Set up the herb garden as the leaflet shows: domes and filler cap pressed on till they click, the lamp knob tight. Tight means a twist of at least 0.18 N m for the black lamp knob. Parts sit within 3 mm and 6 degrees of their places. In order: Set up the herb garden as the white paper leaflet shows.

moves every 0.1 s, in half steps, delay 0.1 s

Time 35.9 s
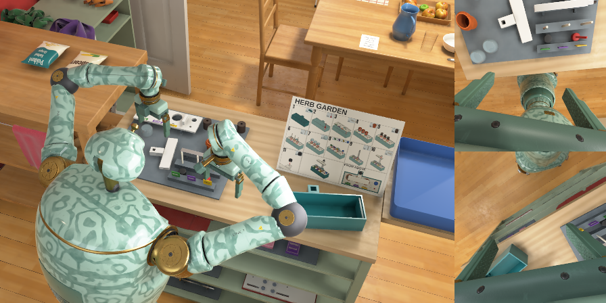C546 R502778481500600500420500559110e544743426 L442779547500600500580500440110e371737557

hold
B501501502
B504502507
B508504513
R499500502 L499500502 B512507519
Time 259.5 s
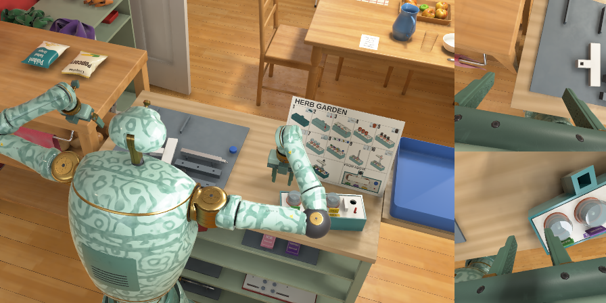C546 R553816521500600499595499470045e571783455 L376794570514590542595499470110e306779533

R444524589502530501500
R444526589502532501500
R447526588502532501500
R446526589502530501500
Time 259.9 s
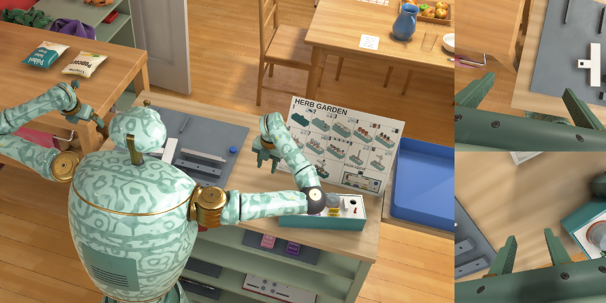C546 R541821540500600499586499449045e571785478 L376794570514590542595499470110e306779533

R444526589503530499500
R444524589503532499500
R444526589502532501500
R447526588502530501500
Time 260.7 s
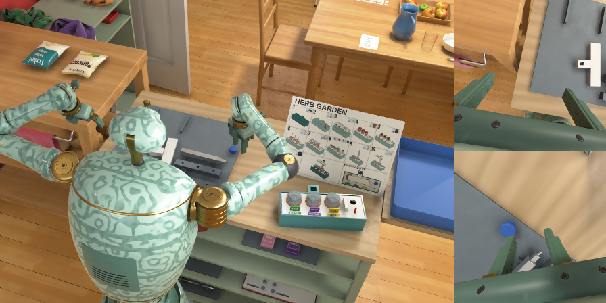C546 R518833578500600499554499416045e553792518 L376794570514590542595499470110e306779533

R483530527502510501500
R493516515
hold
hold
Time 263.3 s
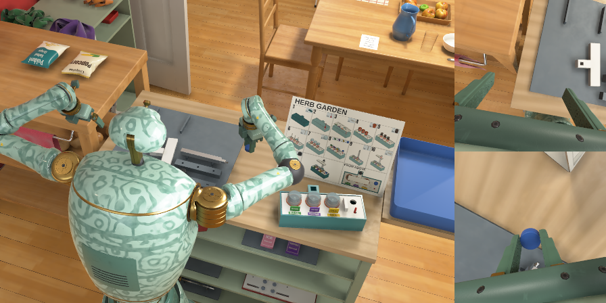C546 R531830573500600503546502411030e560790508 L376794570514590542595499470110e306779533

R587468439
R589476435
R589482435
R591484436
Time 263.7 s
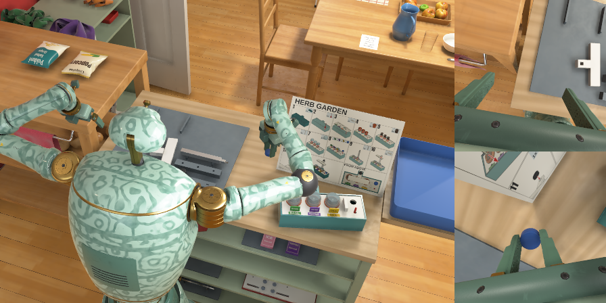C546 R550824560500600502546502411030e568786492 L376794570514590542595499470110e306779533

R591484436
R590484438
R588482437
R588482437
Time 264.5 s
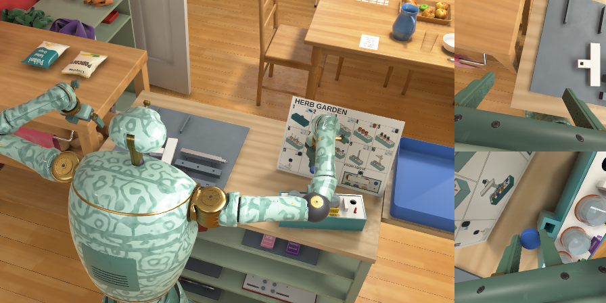C546 R589817532499600501546501411030e572782465 L376794570514590542595499470110e306779533

R590488438
R590494438
R587512439
R580534446
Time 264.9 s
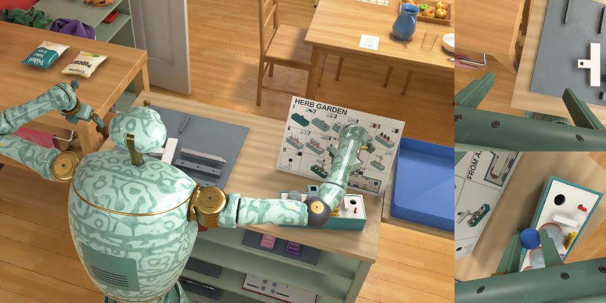C546 R608814519499600501546501411030e572781460 L376794570514590542595499470110e306779533

R560546461
R530548483
R506538496
R499524502
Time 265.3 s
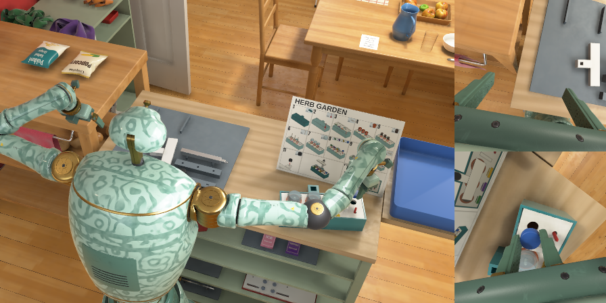C546 R621823510499600500546500411030e571783459 L376794570514590542595499470110e306779533

R500514500
hold
R498502499
hold
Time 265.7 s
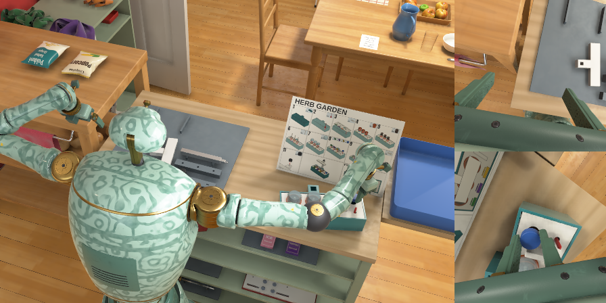C546 R621827510500600500546500411030e571783458 L376794570514590542595499470110e306779533

R500500500
hold
hold
hold
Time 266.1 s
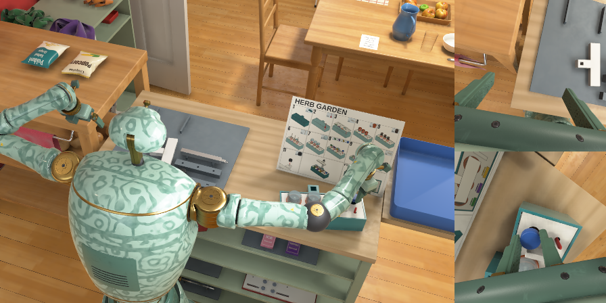C546 R621827510500600500546500411030e571784458 L376794570514590542595499470110e306779533

R500502496497500501500
R501504494497500503500
R501506494
R500508496
R499510497
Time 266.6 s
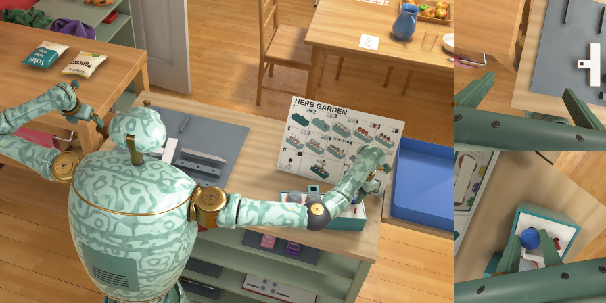C546 R621828509499600498546499411030e571784459 L376794570514590542595499470110e306779533

R500510500
R500506500
hold
hold
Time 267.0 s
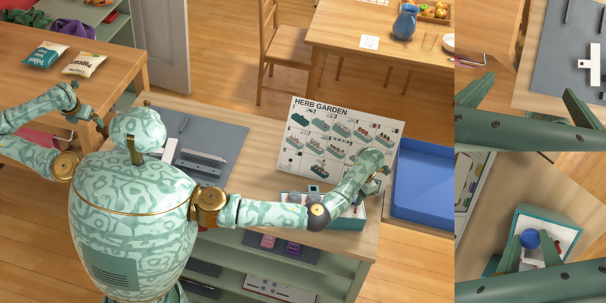C546 R621830509499600498546499411030e571784458 L376794570514590542595499470110e306779533

hold
R500502500
R498504499
R498504499
R498504499
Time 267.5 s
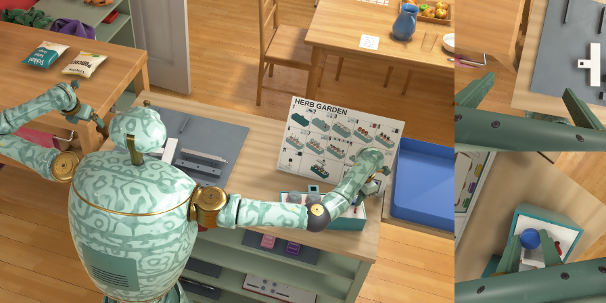C546 R621831509499600498546499411030e571784458 L376794570514590542595499470110e306779533

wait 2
R498508499
R498510499
R500514500
R500516500499500502500
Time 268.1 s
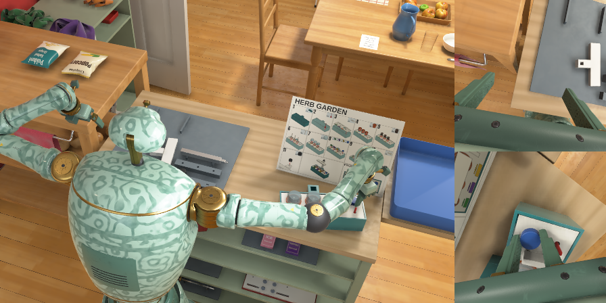C546 R621831509500600499546499411030e571784458 L376794570514590542595499470110e306779533

R500518500
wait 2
R500516500
R500510500
R500504500
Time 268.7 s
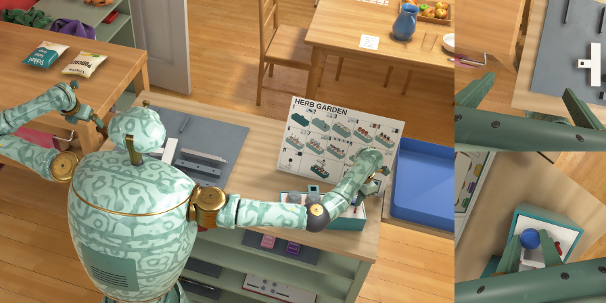C546 R621831509500600498546499411030e571784458 L376794570514590542595499470110e306779533

R500502500
hold
hold
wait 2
Re501490498
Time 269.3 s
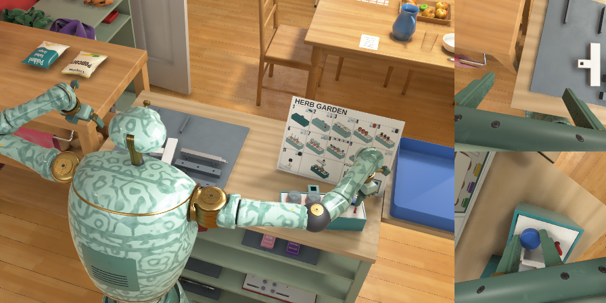C546 R621831509499600498546498411030e571784458 L376794570514590542595499470110e306779533

hold
Re500486500 Le499500497
R500500500
hold
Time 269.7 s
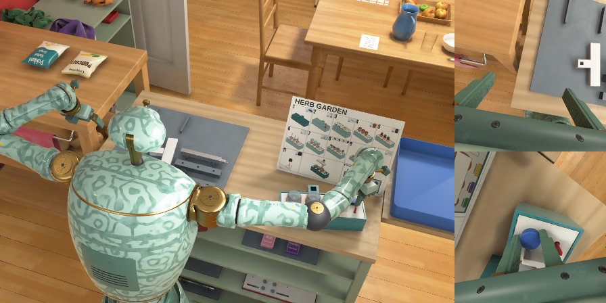C546 R621831509499600498546499411030e571782458 L376794570514590542595499470110e306778533

Re499488497 Le500502500
hold
R501500498e499486497 Le500502500
Re498484499 Le500502500
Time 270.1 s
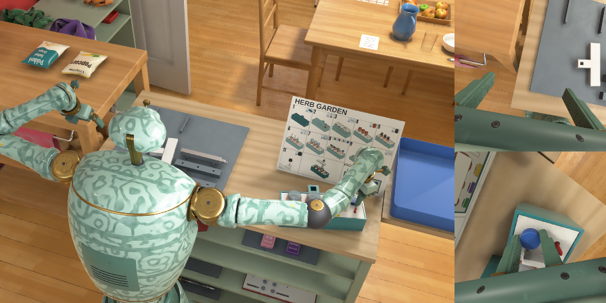C546 R621831509499600498546499411030e571780458 L376794570514590542595499470110e306779533

hold
hold
hold
R499500497500500500512
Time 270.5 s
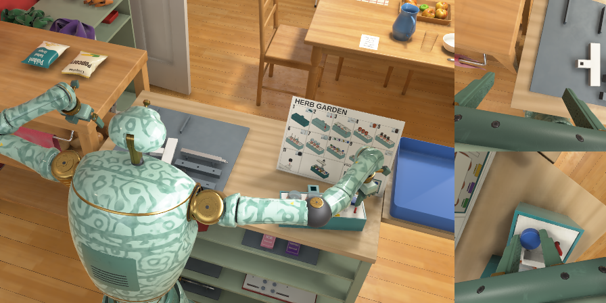C546 R621831509499600498546499411030e571778458 L376794570514590542595499470110e306779533

hold
R500498500
hold
R500492500
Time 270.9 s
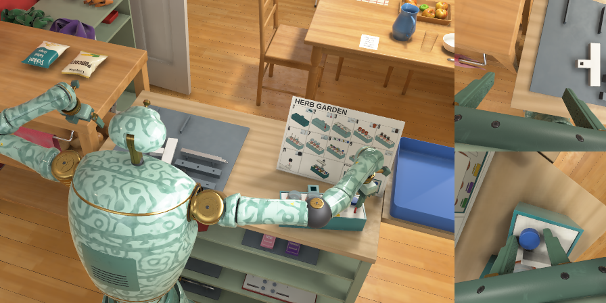C546 R621831509499600498546499411042e571778458 L376794570514590542595499470110e306779533

R503466499
R497440501500502500500
R467432514498506504500e501490503
R437440526497510507500e499494502
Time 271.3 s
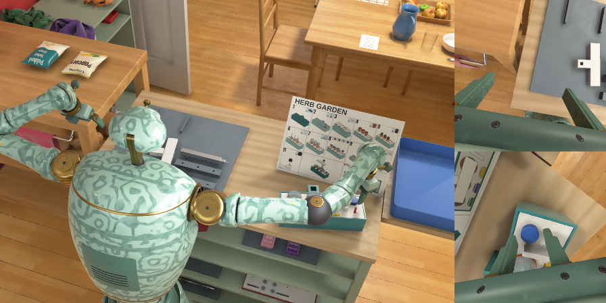C546 R621825509499600498546499411042e571776459 L376794570514590542595499470110e306779533

R415460536496512509500
R405480540495514511500
R399492542495516511500
R399498544495516511500
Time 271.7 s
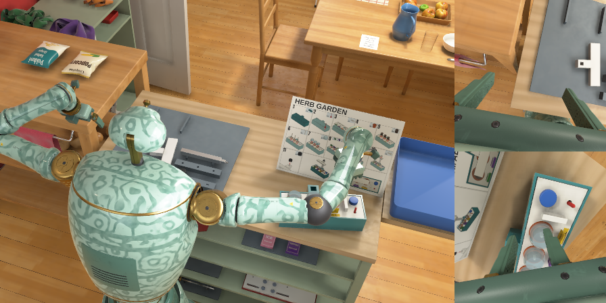C546 R604815517493600496538499407042e571776459 L376794570514590542595499470110e306779533

R396504545497516512500
R397508543497516512500
R399510544497516512500
R398514545497516512500
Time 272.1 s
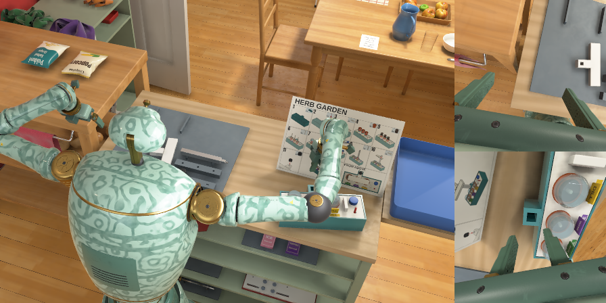C546 R583816526486599495526499404042e571775461 L376794570514590542595499470110e306779533

R399514544499516513500
R399514544499516513500e499494530
R398514545499516513500e499492535
R398516545499518513500e497496536
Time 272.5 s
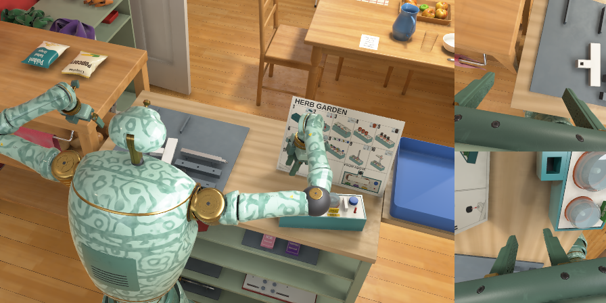C546 R561819536478598496515499401042e571775467 L376794570514590542595499470110e306779533

R398516545500518513500e497500540
R398514545500516513500 L500498500
R399514544501516512500
R396516545501516512500
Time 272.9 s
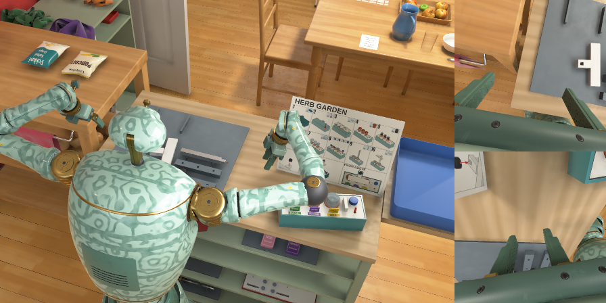C546 R540822546470595498503499400042e570774477 L376794570514590542595499470110e306779533

R397516547500516513500
R397514547500518513500
R398514545503518512500
R400514546503516512500e480506559
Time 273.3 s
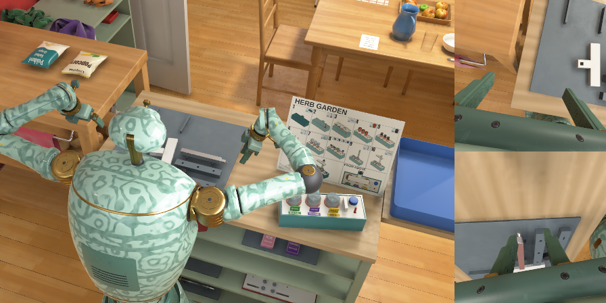C546 R518825557463593502490499400042e568775489 L376794571514590542595499470110e306779533

R400514546503516512500
R400516546504518511500
R400520544504518511500
R408524542504516511500
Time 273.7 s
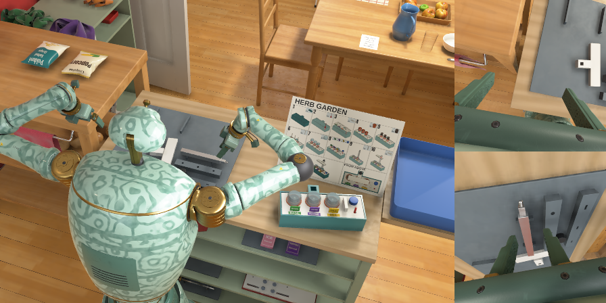C546 R497828567457590509479500402042e563777503 L376794571514590542595499470110e306779533

R430530532502512510500
R455530521501508507500
R475520511
R489508504
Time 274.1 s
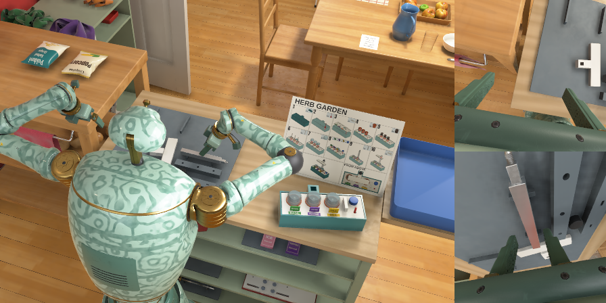C546 R482834574453587514470499405042e557782513 L376794571514590542595499470110e306779533

R497502501502500501500
hold
hold
R499500497
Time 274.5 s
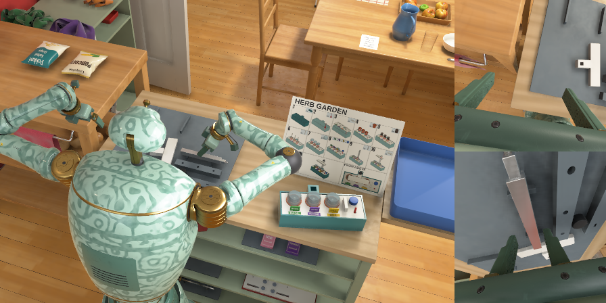C546 R481835575452587515470500405042e556783514 L376794571514590542595499470110e306779533

R498504495503500499500
R498510495
R498520495
R499530497
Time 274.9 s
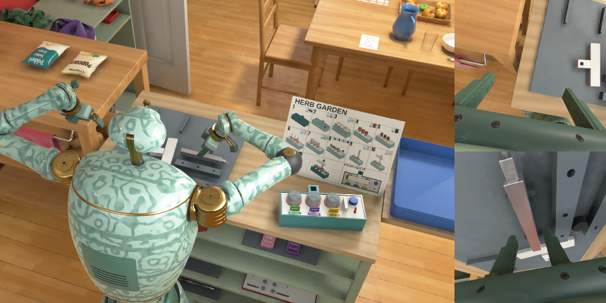C546 R481837574453587516470501405042e556783514 L376794570514590542595499470110e306779533

R500532500500502500500
R500526500
R498516499
hold
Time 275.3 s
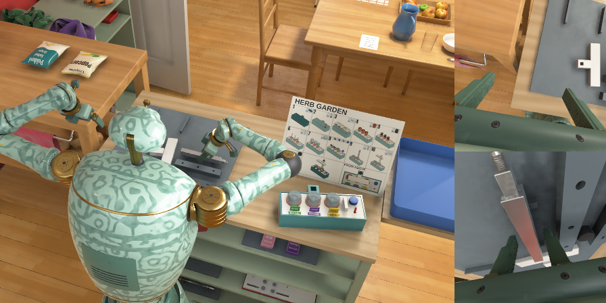C546 R480843574453587516469501405042e556786514 L376794571514590542595499470110e306779533

R501502498
hold
hold
hold
R500498500502500501460
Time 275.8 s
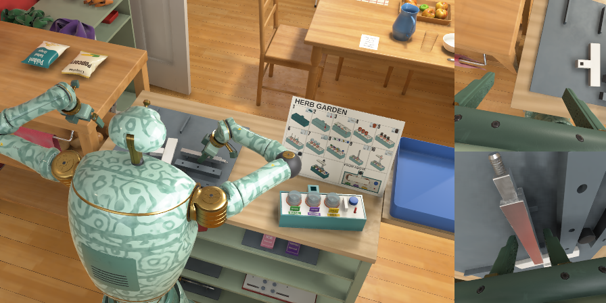C546 R480844574453587516469501405042e556787514 L376794571514590542595499470110e306779533

R500498500502500501460
R500500500500500500460
R498500499500500500481
hold
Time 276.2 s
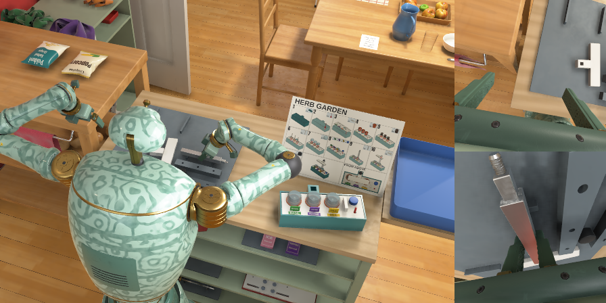C546 R480844574453586517469502405019e556787513 L376794571514590542595499470110e306779533

hold
R501482498
R502454496498498499500
R516436485498492495500
R535440468496482485500e510448483
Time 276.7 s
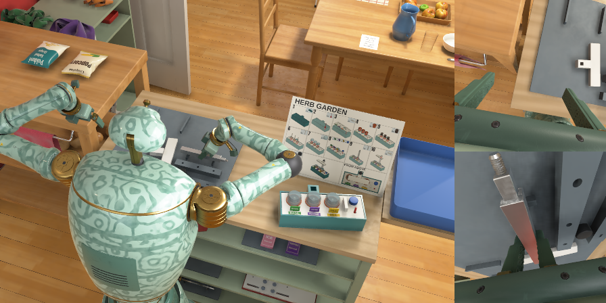C546 R481840574453587516470501405019e557785513 L376794571514590542595499470110e306779533

R551452455495476478500e510442478
R556462451493474477500
R558468450493472477500
R557474452494472475500
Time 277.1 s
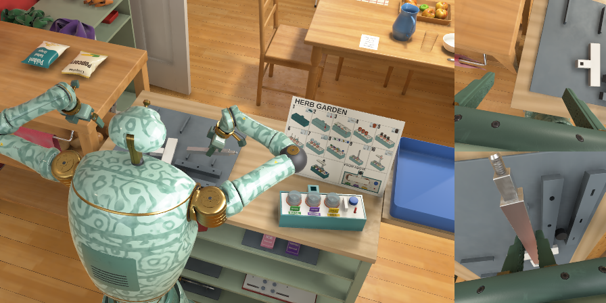C546 R490829566463593507485502401019e559774508 L376794571514590542595499470110e306779533

R557474452496472474500
R559476452498472475500
R559476452498472475500
R560474455501474474500
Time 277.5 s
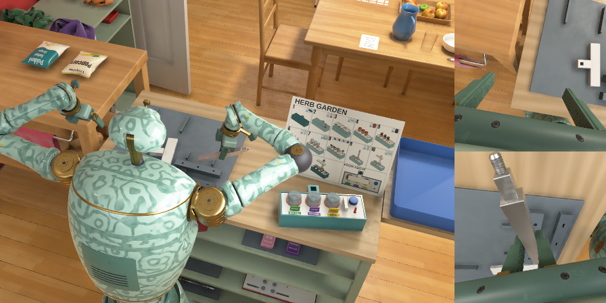C546 R503823556479598499506500400019e561767502 L376794571514590542595499470110e306779533

R560474455501474474500
R558474454503472475500
R558474454505472476500
R560474455505474476500e508476444
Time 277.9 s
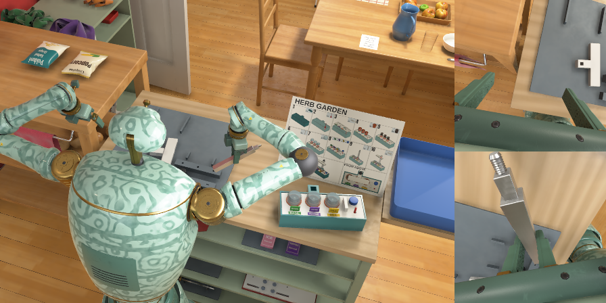C546 R515818546497600498526499403019e564761492 L376794571514590542595499470110e306779533

R559474457505474476500
R559472459507472475500
R559472459509472476500
R557472458509474476500e517524433
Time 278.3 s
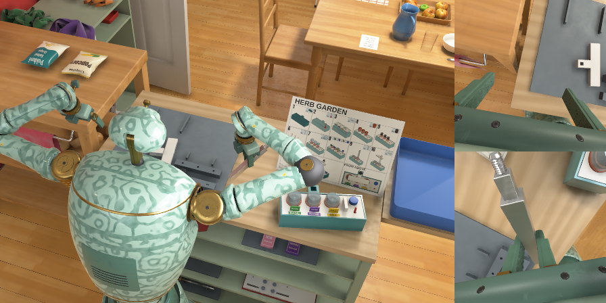C546 R528812537514599505544498410019e566758479 L376794571514590542595499470110e306779533

R557472458510474478500e517542433
R558472461512474479500e515552430
R558472461512474479500e510558430
R555474461512474479500e507566428
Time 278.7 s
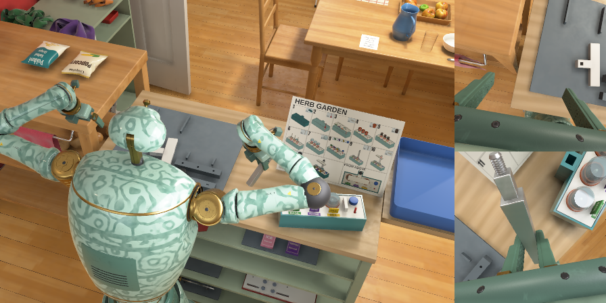C546 R540806528528595517561497421019e570766463 L376794571514590542595499470110e306779533

R553472461514472480500
R555472461515472481500
R554470463517474482500e481574421 Le498500499
R554470463519474482500e472570417
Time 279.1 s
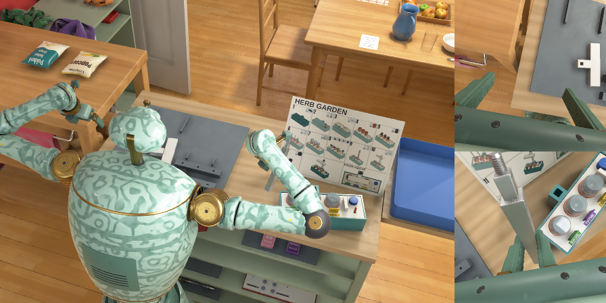C546 R552800520535587534575495435019e569782448 L376794571514590542595499470110e306779533

R553474461519474482500e460566414
R551482460520474485500e450570418
R551490462519474487500e446578431
R551492462521474488500e439574437
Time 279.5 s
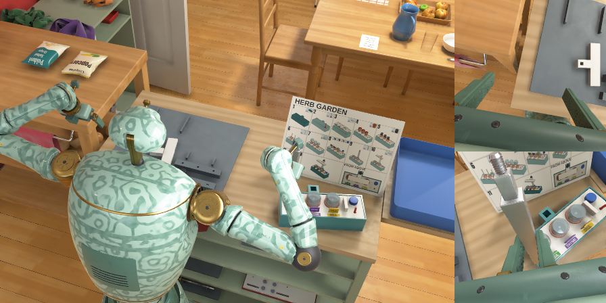C546 R563795512537577552586493450019e561797430 L376794570514590542595499470110e306779533

R551494462521474488500e437570445
R549494461523474489500
R548496463525474489500
R548498463524474491500e455544479
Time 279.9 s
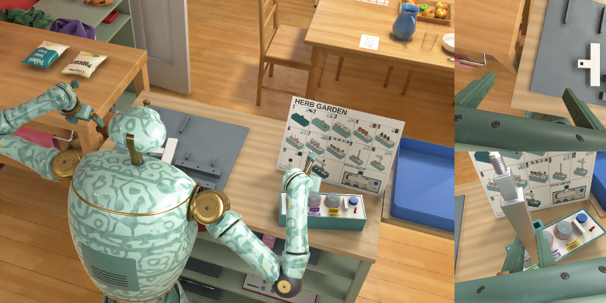C546 R574794504530564570594492467019e548813418 L376794570514590542595499470110e306779533

R546498462523474493500e464530483
R547502460523474493500
R544508463522474495500
R537518468520478496500
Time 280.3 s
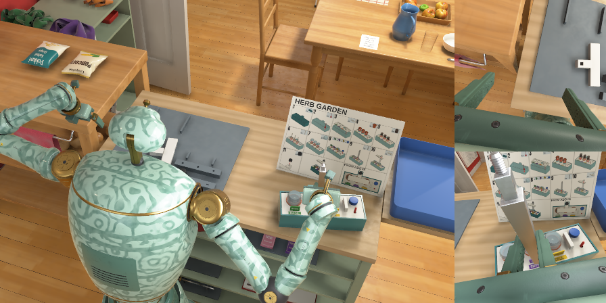C546 R584794495518549585598490485019e540821415 L376794570514590542595499470110e306779533

R525518479512486497500
R511508490
hold
hold
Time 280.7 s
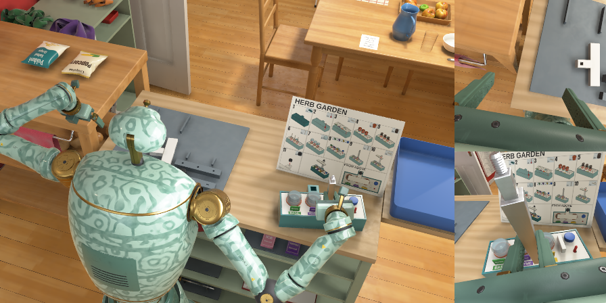C546 R590797490509540591599490495019e538823415 L376794570514590542595499470110e306779533

hold
Re493488486
Re487472470
Re483462461
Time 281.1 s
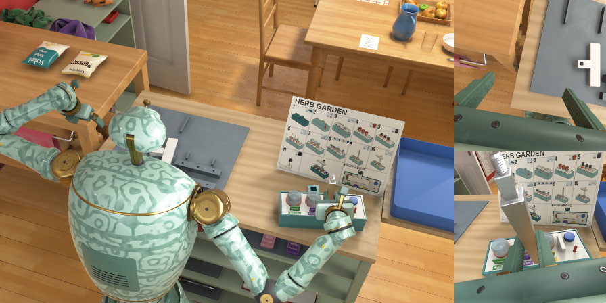C546 R590797491509541591599490495019e538822414 L376794571514590542595499470110e306779533

R498500499502500501500e484458464
Re485454467
R500498500e485450467
R500498500e489456475
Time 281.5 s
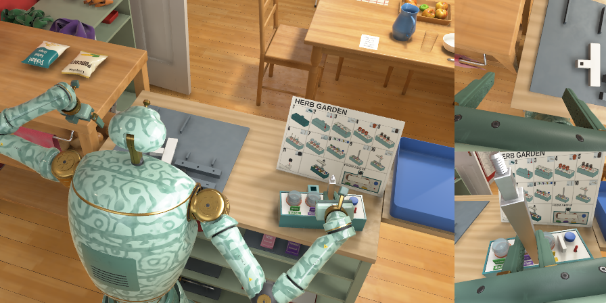C546 R590797490509541591599490495019e534813406 L376794570514590542595499470110e306779533

Re491476485
hold
hold
hold
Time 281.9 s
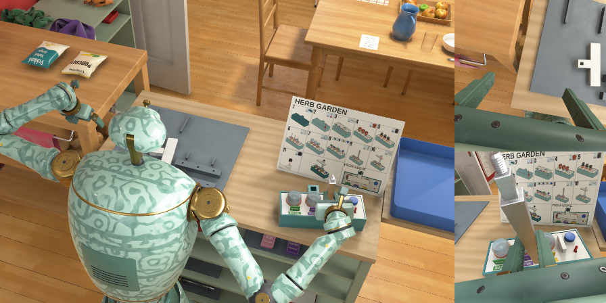C546 R590797490509540591599490495019e533807403 L376794570514590542595499470110e306779533

B500502500
B500510500
B500520501
B500523501
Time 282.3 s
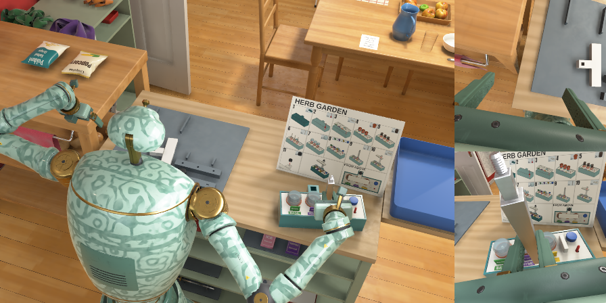C546 R588798491509540591599490495019e531807403 L374794571514590542595500470110e304779534

B500516500
hold
hold
hold
